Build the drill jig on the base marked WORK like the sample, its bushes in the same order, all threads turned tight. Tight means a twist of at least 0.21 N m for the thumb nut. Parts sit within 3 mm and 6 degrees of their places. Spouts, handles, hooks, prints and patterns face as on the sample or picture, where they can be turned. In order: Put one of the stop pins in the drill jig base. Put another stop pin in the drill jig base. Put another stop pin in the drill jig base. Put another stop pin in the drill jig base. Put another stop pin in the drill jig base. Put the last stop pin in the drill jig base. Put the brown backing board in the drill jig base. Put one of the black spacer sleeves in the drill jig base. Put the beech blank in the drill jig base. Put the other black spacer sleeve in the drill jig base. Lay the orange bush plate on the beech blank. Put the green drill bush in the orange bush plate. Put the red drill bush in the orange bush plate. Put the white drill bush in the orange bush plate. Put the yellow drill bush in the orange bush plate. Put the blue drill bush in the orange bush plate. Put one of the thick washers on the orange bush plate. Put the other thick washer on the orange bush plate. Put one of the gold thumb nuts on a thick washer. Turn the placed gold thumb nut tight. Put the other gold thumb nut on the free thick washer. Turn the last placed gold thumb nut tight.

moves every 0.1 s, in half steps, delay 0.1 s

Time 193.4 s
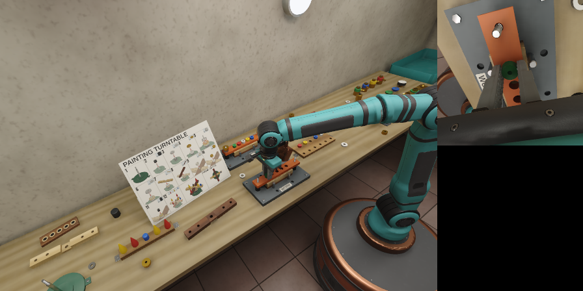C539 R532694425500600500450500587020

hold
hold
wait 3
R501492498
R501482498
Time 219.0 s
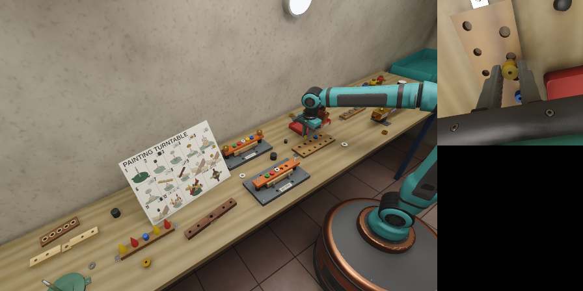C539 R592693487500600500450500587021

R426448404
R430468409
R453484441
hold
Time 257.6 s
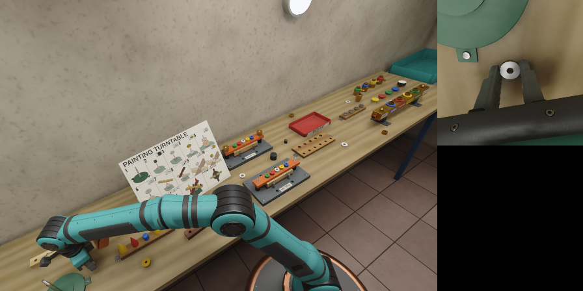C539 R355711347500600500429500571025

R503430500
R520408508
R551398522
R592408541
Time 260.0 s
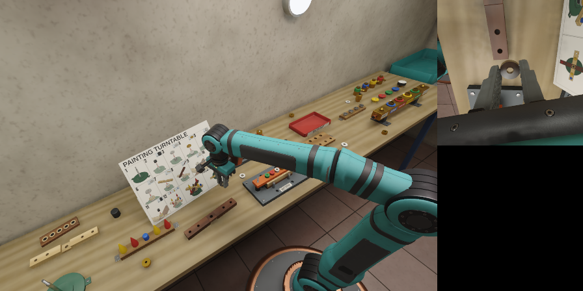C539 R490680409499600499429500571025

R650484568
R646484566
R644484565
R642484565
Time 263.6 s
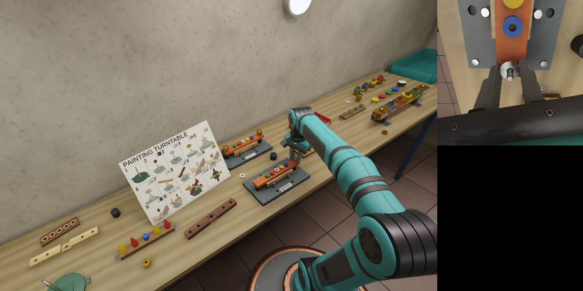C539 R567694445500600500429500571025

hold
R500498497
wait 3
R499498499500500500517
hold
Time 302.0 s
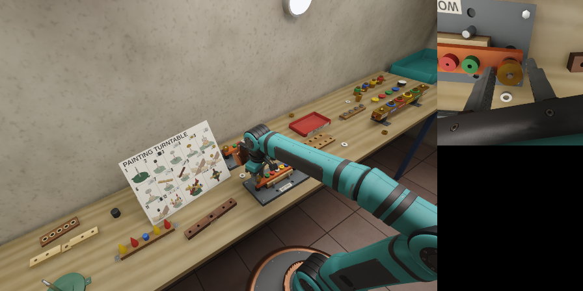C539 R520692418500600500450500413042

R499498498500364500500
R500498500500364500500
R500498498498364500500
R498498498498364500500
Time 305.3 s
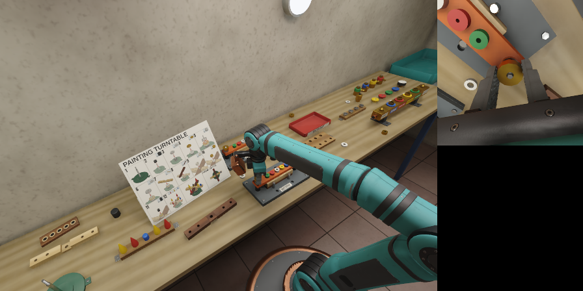C539 R520692418500600500470500405031

R500498498500636500500
R499498498500636500500
R499498498500636500500
R499498499500636500500
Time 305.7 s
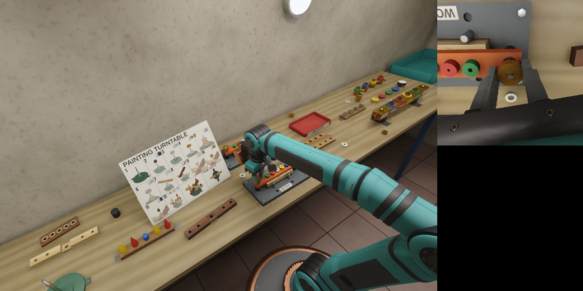C539 R520692418500600500414500449031

R499498497500638500500
R499498497500638500500
R498498498500636500500
R500498498500636500500
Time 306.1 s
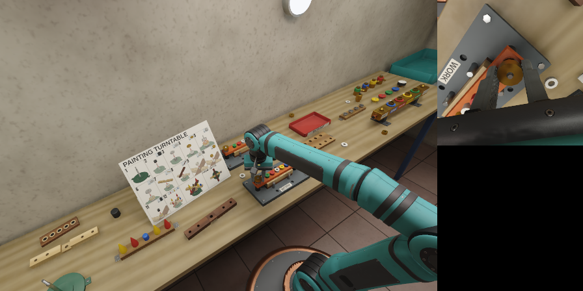C539 R520692418500600500405500530031

R499498498500636500500
R499496498500636500500
R499496499500636500500
R498496499500636500500
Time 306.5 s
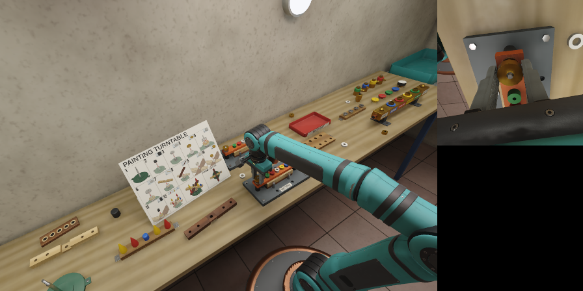C539 R520692418500600500458500591031

R499496497500636500500
R498496498500636500500
R498496498500626500500
R500496498500608500500
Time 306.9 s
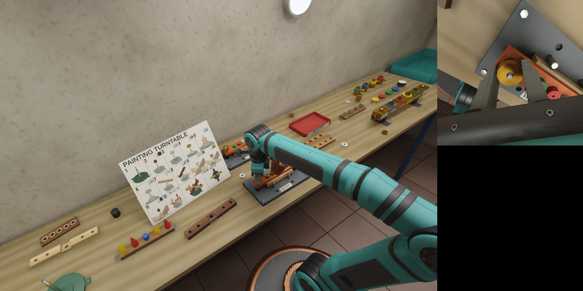C539 R520692418500600500538500592031

R499496498500576500500
R499496498500540500500
hold
hold
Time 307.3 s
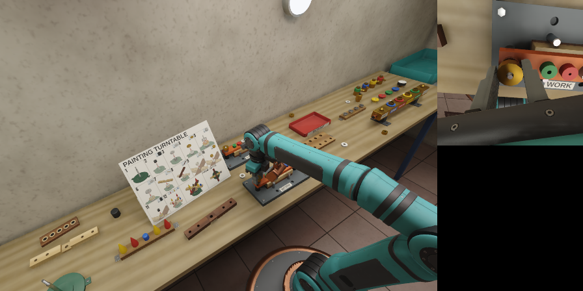C539 R520692418500600500567500574031

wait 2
R499498499500484500511
R499500499500464500500
R499500498500430500500
R499500498500404500500
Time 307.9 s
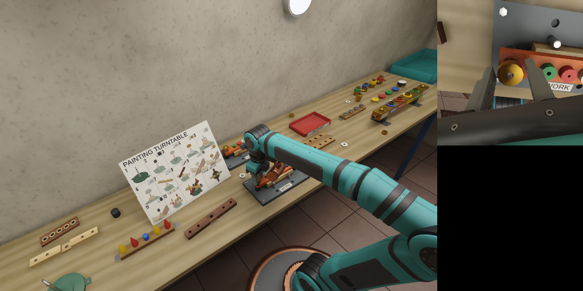C539 R520692418500600500557500582042

R499498498500382500500
R499498498500372500500
R500498498500366500500
R500500498500364500500
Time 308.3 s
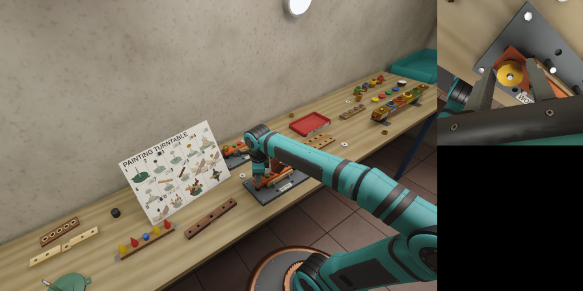C539 R520692418500600500489500599042

R500498498500364500500
R499498497502364501500
R500498497502364501500
R500498497501364501500
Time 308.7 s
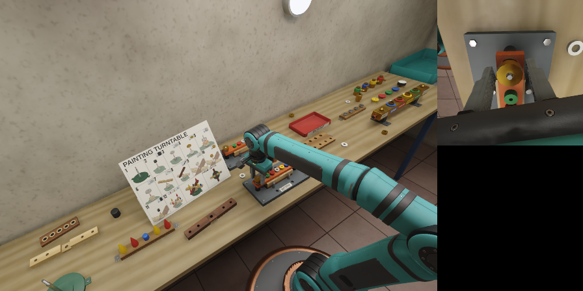C539 R520692418500600500419500559042

R499498498500364500500
R499498498500364500500
R500500498500364500500
R500500498500364500500
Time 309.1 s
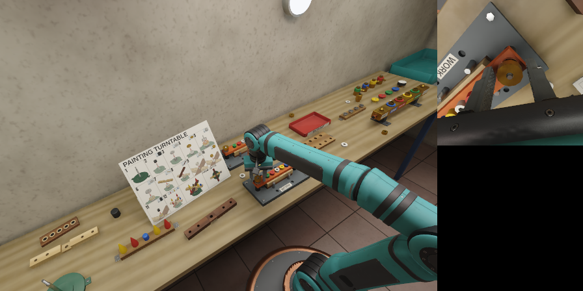C539 R520692418500600500402500479042

R501498498500364500500
R498498499500364500500
R500498500500364500500
R499498498500364500500
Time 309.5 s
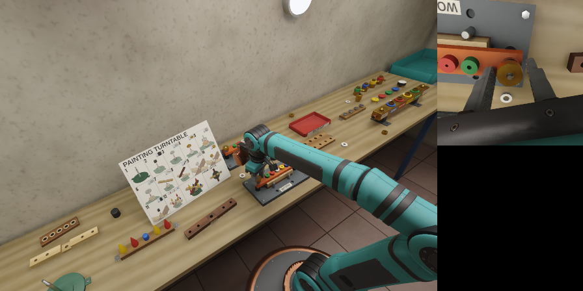C539 R520692418500600500450500414042

R499498498500364500500
R500498498500364500500
R500498498500364500500
R500498498500364500500
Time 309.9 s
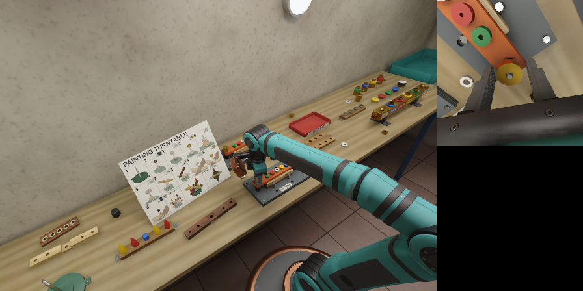C539 R520692418500600500530500405042

R501498498500364500500
R500500500500364500500
R499500499500364500500
R499500498499368498500
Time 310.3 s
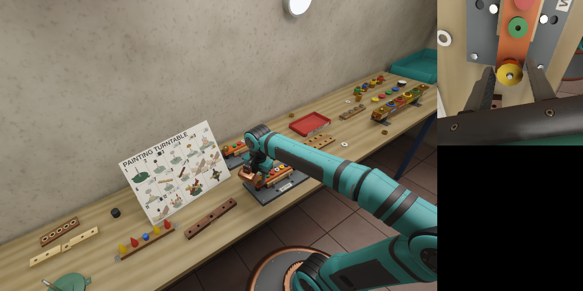C539 R520692418500600500595501468042

R499498498499384498500
R500498498500408498500
R498498498500444500500
R498498498500474500500
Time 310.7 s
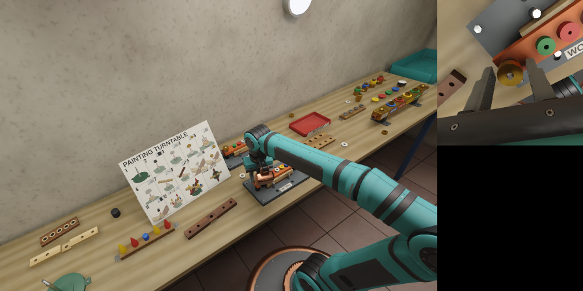C539 R520692418500600500597500525042

hold
hold
hold
R501498498500500500460
R501498498500500500460
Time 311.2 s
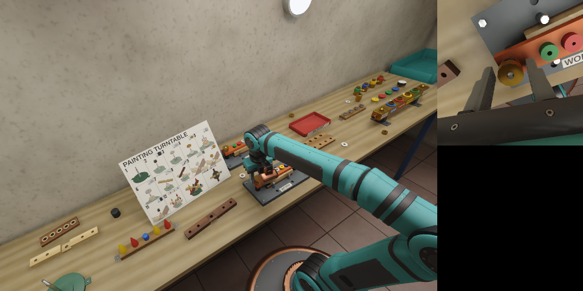C539 R520692418500600500595500531042

R501498498500500500464
hold
R499498497500508500500
R499498497500524500500
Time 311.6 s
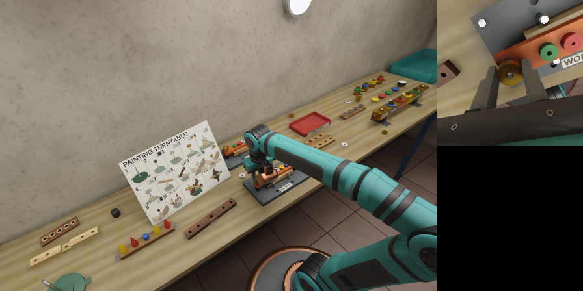C539 R520692418500600500595500530031

R499498497500552500500
R499498498500582500500
R498498498500608500500
R498498498500624500500
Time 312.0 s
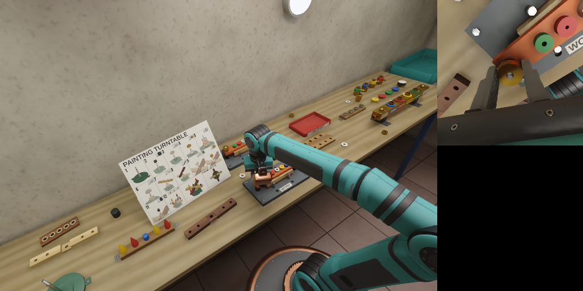C539 R520692418500600500599500488031

R500498498500632500500
R499498498500636500500
R499498498500636500500
R499498499500636500500
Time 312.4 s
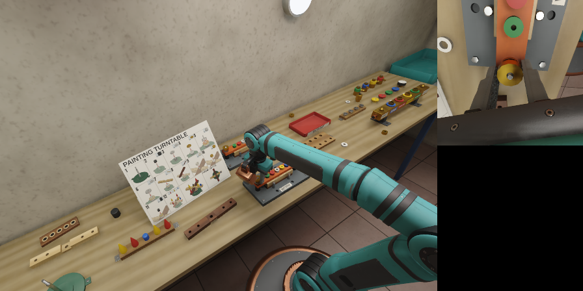C539 R520692418500600500559500419031

R498498499500636500500
R499498497500636500500
R498498498500636500500
R500498498500636500500
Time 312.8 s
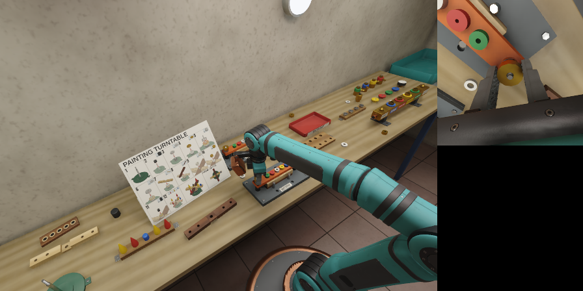C539 R520692418500600500479500402031

R500498498500636500500
R499498498500636500500
R499498498500636500500
R499498499500636500500
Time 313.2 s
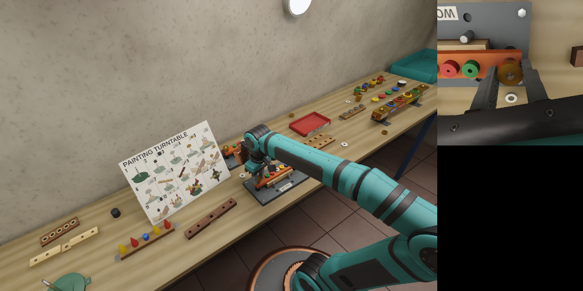C539 R520692418500600500414500449031

R499498497500636500500
R499498497500636500500
R498498498500636500500
R500498498500636500500
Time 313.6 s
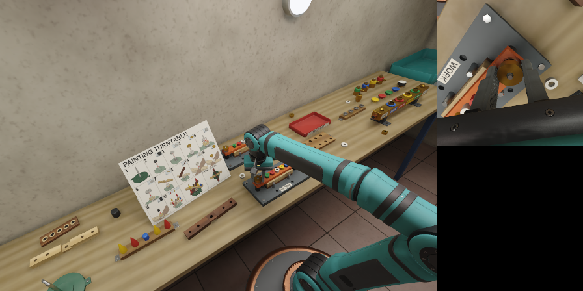C539 R520692418500600500405500530031

R499498498500636500500
R499498498500636500500
R499498498500636500500
R498496499500636500500
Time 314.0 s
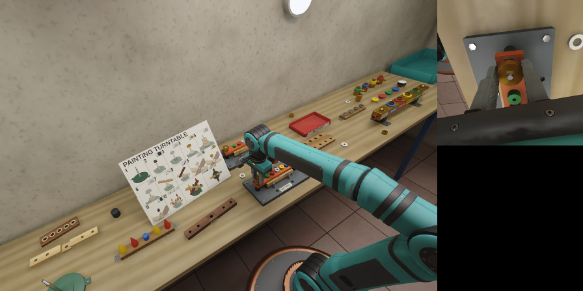C539 R520692418500600500458500591031

R499496497500636500500
R498496498500636500500
R498496498500626500500
R500496498500608500500
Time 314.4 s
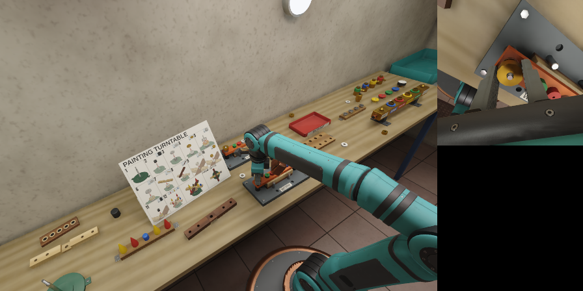C539 R520692418500600500538500592031

R499496498500576500500
R499496498500540500500
hold
hold
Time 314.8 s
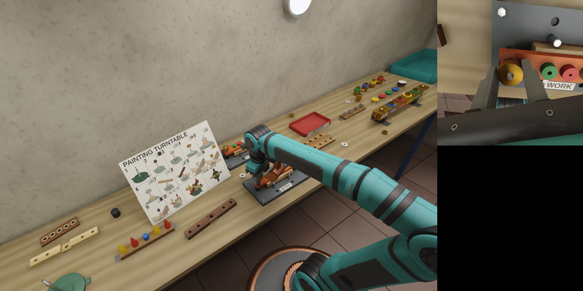C539 R520692418500600500567500575031

hold
R499498499500484500511
R499498499500464500500
R499498498500432500500
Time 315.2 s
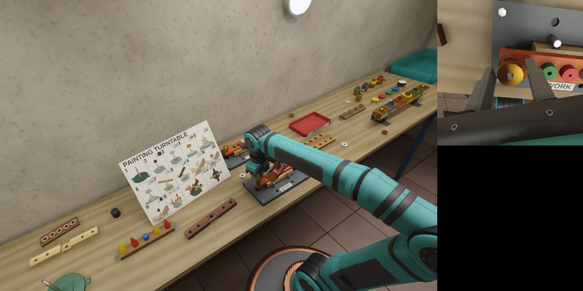C539 R520692418500600500560500580042

R499498498500404500500
R499498498500382500500
R499500498500370500500
R500500498502366500500
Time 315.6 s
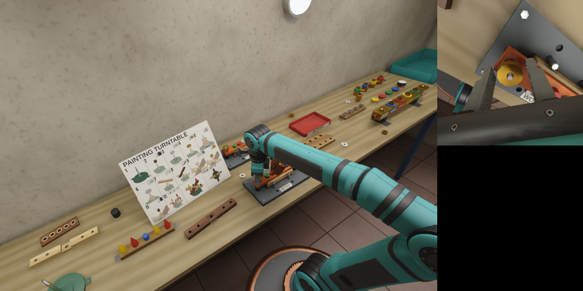C539 R520692418500600500499500600042

R500498498502364500500
R500498498502364500500
R501498498500364500500
R500498497500364500500
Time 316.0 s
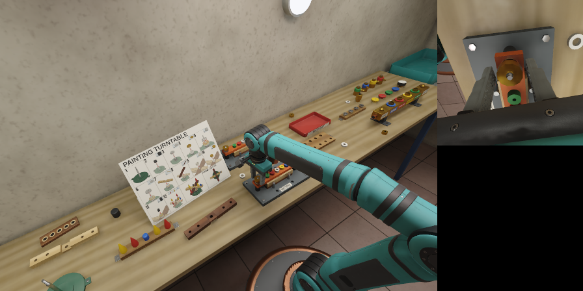C539 R520692418500600500425500567042

R499498499500364500500
R499498498500364500500
R499500498500364500500
R500498498500364500500
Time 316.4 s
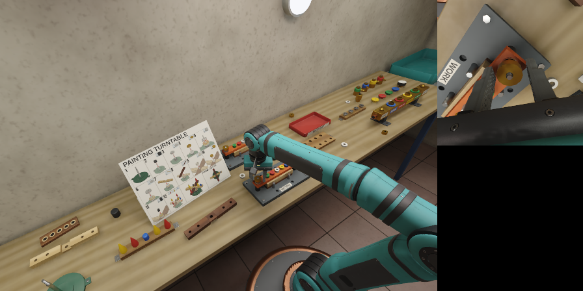C539 R520692418500600500401500489042

R500498498500364500500
R501498498500364500500
R501498498500364500500
R499498499500364500500
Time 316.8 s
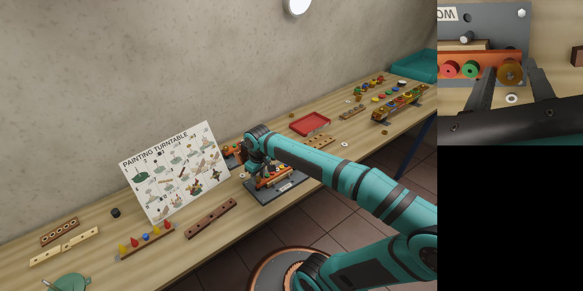C539 R520692418501600500441500419042

R499498498500364500500
R499500498500364500500
R500500498500364500500
R500498498500364500500
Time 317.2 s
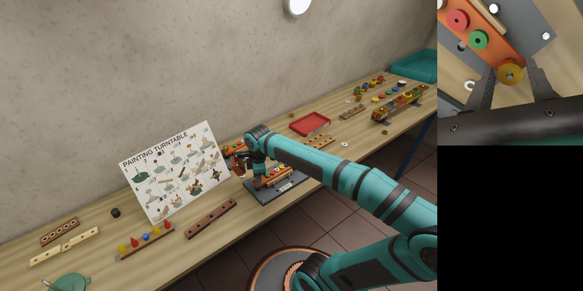C539 R520692418500600500521500402042

R500498498500364500500
R501498498498364499500
R500498500498364499500
R499498499499364499500
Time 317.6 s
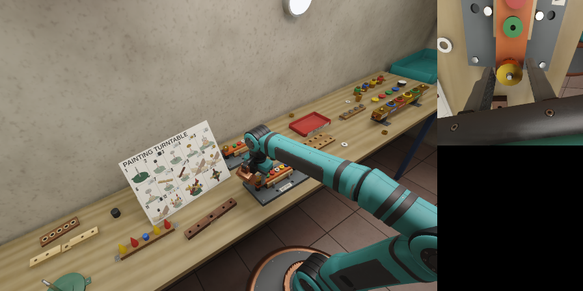C539 R520692418500600500586500450042

R499498498500368500500
R499498498500384500500
R500500498500408500500
R498500498500444500500
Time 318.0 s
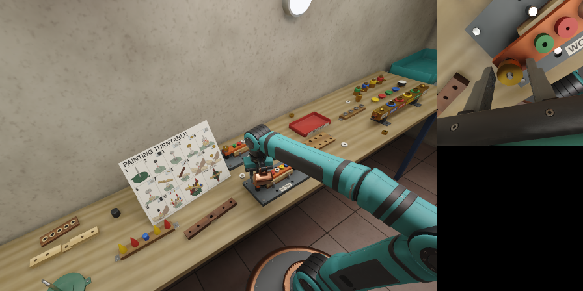C539 R520692418500600500598500520042

R498500498500474500500
hold
hold
hold
R501498498500500500460
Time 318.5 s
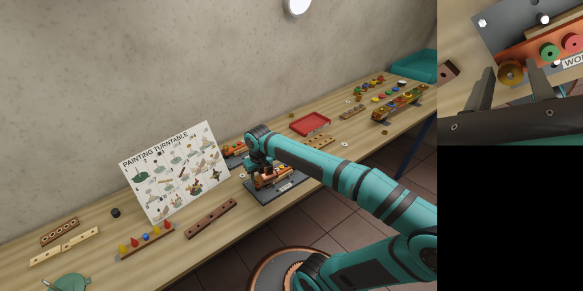C539 R520692418500600500595500531042

R501498498500500500460
R500498500500500500466
hold
R498498499500508500500
R498498499500524500500
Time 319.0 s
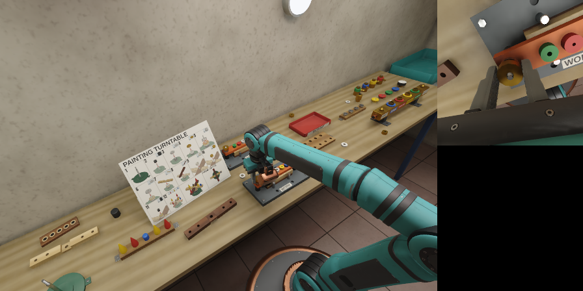C539 R520692418500600500595500531031

R498498499500550500500
R499498498500578500500
R498498498500604500500
R500498498500620500500
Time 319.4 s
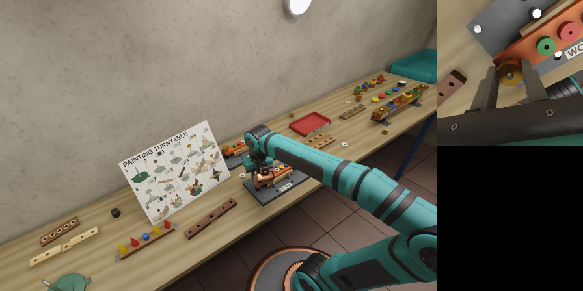C539 R520693418500600500600500499031

R500498498500626500500
R499498498500628500500
R499498498500630500500
R499498498500630500500
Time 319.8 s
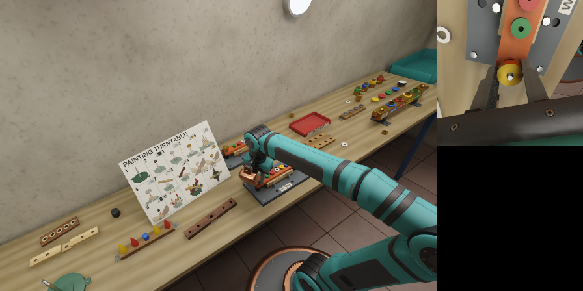C539 R520693418500600500564500423031

R498498499500630500500
R498496499500630500500
R499496498500630500500
R500496498500630500500
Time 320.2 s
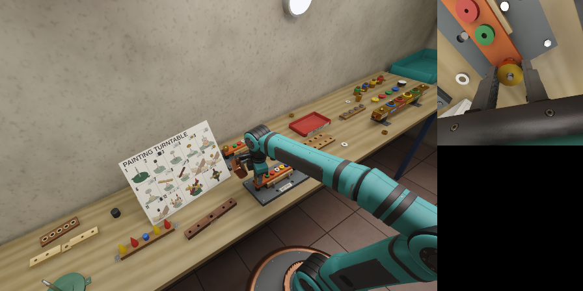C539 R520693418500600500499500400031

R500496498500630500500
R499496498500630500500
R499496498500630500500
R499496498500630500500
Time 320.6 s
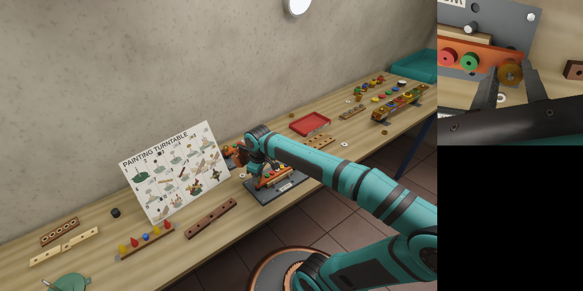C539 R520693418500600500428500431031

R498496499500630500500
R499496497500630500500
R499496498500628500500
R498496498500630500500
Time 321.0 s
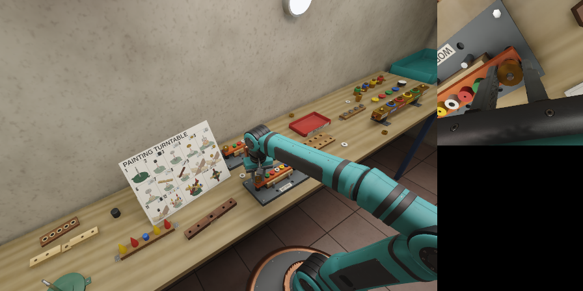C539 R520693418500600500400500503031

R500496498500630500500
R499496498500630500500
R499496498500620500500
R499496499500602500500
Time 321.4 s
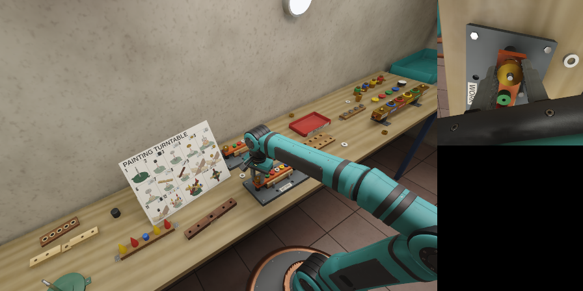C539 R520693418500600500432500573032

R498498499500572500500
R498498499500540500500
hold
hold
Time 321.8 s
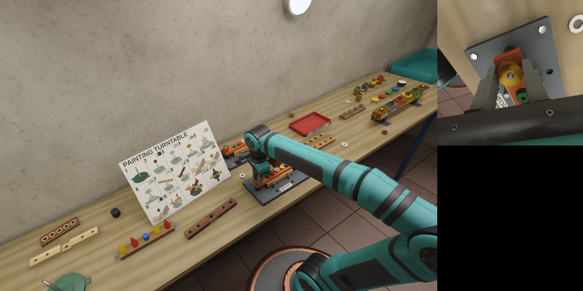C539 R520692418500600500466500594031

hold
R501498498500512500500
R501498498500526500500
R501498498500548500500
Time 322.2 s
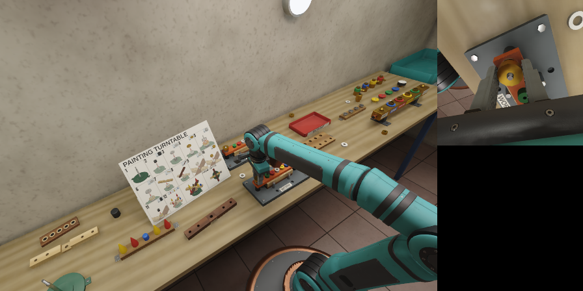C539 R520692418500600500472500596031

R499500498500566500500
R498500498500580500500
R498500498500586500500
R500498498500578500500
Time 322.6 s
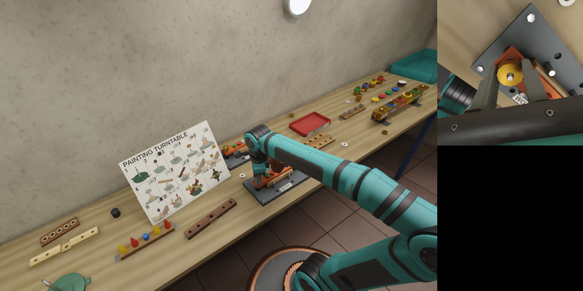C539 R520693418500600500522500598032

R500498498500564500500
R499498498500540500500
hold
hold
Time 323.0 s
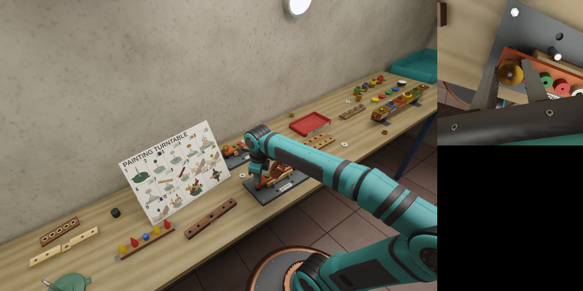C539 R520692418500600500544500590031

hold
R499498498500500500522
hold
hold
